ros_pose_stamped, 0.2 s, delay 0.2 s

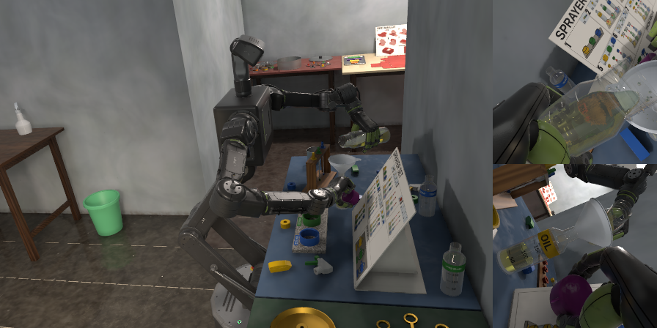R 409 -204 906, 59 44 -68, 1 84 55, 47, tips 16 16 124, 24 78 126, 7 78 125, -10 43 56, -22 42 51. L 463 -7 1007, -5 -6 -100, -75 66 0, 25, tips 15 -14 123, 23 -60 127, 6 -48 124, -12 -57 120, -27 -74 109. Base. Camera 392 -1496 1642, -23 88 -41, 97 20 -11
right_pose: {position: {x: 0.4094, y: -0.2038, z: 0.9058}, orientation: {x: 0.093, y: 0.911, z: 0.270, w: 0.297}}
right_gripper: {position: 0.0473}
right_thumb: {thumb_x: 0.0156, thumb_y: 0.0158, thumb_z: 0.1241}
right_index: {index_x: 0.0240, index_y: 0.0777, index_z: 0.1258}
right_middle: {middle_x: 0.0070, middle_y: 0.0784, middle_z: 0.1252}
right_ring: {ring_x: -0.0099, ring_y: 0.0427, ring_z: 0.0556}
right_little: {little_x: -0.0218, little_y: 0.0419, little_z: 0.0509}
left_pose: {position: {x: 0.4632, y: -0.0068, z: 1.0074}, orientation: {x: 0.412, y: -0.910, z: 0.018, w: 0.038}}
left_gripper: {position: 0.0247}
left_thumb: {thumb_x: 0.0147, thumb_y: -0.0141, thumb_z: 0.1226}
left_index: {index_x: 0.0231, index_y: -0.0599, index_z: 0.1266}
left_middle: {middle_x: 0.0057, middle_y: -0.0476, middle_z: 0.1239}
left_ring: {ring_x: -0.0120, ring_y: -0.0567, ring_z: 0.1203}
left_little: {little_x: -0.0269, little_y: -0.0737, little_z: 0.1094}
base: {forward: 0.0000, left: 0.0000, turn_left: 0.000}

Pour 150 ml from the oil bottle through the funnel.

right_gripper: {position: 0.0327}
right_thumb: {thumb_x: 0.0200, thumb_y: 0.0578, thumb_z: 0.1099}
right_index: {index_x: 0.0214, index_y: 0.0557, index_z: 0.1213}
right_middle: {middle_x: 0.0058, middle_y: 0.0566, middle_z: 0.1182}
right_ring: {ring_x: -0.0104, ring_y: 0.0422, ring_z: 0.0557}
right_little: {little_x: -0.0214, little_y: 0.0419, little_z: 0.0509}
left_pose: {position: {x: 0.4632, y: -0.0067, z: 1.0087}, orientation: {x: 0.412, y: -0.910, z: 0.015, w: 0.034}}
left_gripper: {position: 0.0093}
left_thumb: {thumb_x: 0.0188, thumb_y: -0.0535, thumb_z: 0.1135}
left_index: {index_x: 0.0186, index_y: -0.0305, index_z: 0.1142}
left_middle: {middle_x: 0.0054, middle_y: -0.0398, middle_z: 0.1200}
left_ring: {ring_x: -0.0118, ring_y: -0.0551, ring_z: 0.1195}
left_little: {little_x: -0.0270, little_y: -0.0725, little_z: 0.1094}
base: {forward: 0.0001, left: 0.0000, turn_left: 0.000}
